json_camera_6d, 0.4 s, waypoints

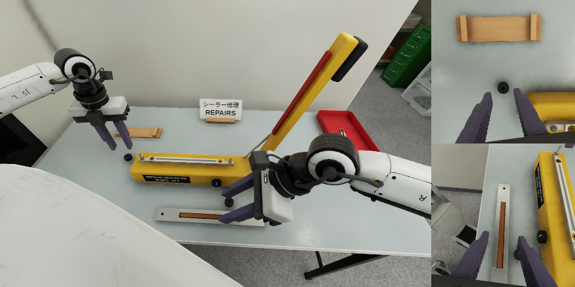R 27 151 446, -56 50 67, 13 -74 66, 52. L -304 4 594, 0 67 74, 100 -6 5, 40. Base. Head 29 48. Camera 522, 0 -66 -75
{"right": {"position": [0.027, 0.151, 0.446], "rotation": [-0.822, -0.451, -0.348, 0.127, -0.740, 0.661], "gripper": 0.052}, "left": {"position": [-0.304, 0.004, 0.594], "rotation": [-0.081, -0.741, 0.666, 0.997, -0.063, 0.052], "gripper": 0.040}, "base": [0.000, 0.000, 0.000], "head": [0.504, 0.844]}

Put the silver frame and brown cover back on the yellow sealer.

{"right": {"position": [-0.019, 0.164, 0.467], "rotation": [-0.827, -0.400, -0.395, 0.048, -0.751, 0.659], "gripper": 0.052}, "left": {"position": [-0.304, 0.021, 0.614], "rotation": [-0.078, -0.745, 0.663, 0.997, -0.062, 0.048], "gripper": 0.040}, "base": [0.000, 0.000, 0.000], "head": [0.503, 0.844]}
